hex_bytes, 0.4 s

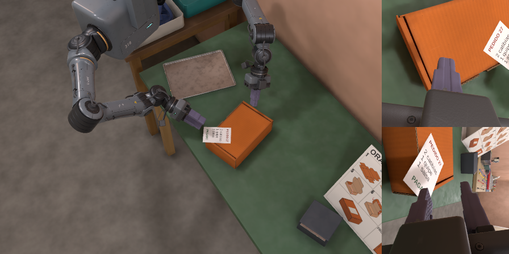R -60 1483 944, 82 38 -42, 36 -92 -14, 40. L 161 1471 1027, -14 85 -50, -91 -31 -27, 0. Base. Camera 1618, -6 85 53, 100 7 0

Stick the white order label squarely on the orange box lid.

7FC7307D279FA1F76C9277A38F99EC800800800FFF800800800
